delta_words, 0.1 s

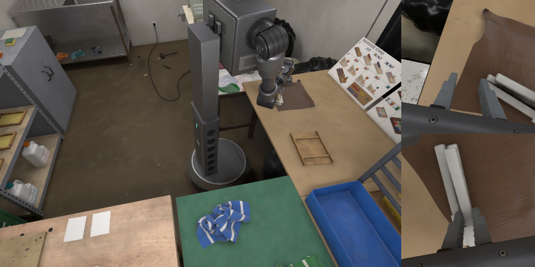R 507 979 1151, 6 100 -2, 99 -7 -13, 15. L 482 970 1289, 65 75 13, 19 0 -98, 36. Base. Camera 1864, -3 77 63, 100 4 0

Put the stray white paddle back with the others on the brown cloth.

R left 6 down 2 away 10 cw 1 close 5 L left 28 down 10 near 7 tipaway 1 tipright 4 B500500500
